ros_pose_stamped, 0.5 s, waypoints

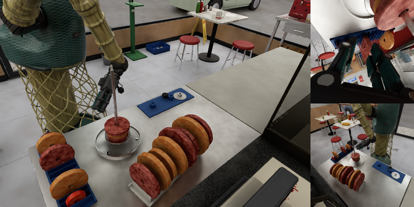R 570 -311 158, 0 -80 -60, 72 -42 56, 32. Camera 1090 -872 744, -31 73 -60, 90 42 5
pose: {position: {x: 0.5697, y: -0.3112, z: 0.1576}, orientation: {x: 0.824, y: 0.348, z: -0.174, w: 0.413}}
gripper: {position: 0.0321}

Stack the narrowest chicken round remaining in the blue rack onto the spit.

pose: {position: {x: 0.5014, y: -0.4555, z: 0.1379}, orientation: {x: 0.796, y: 0.477, z: -0.316, w: 0.195}}
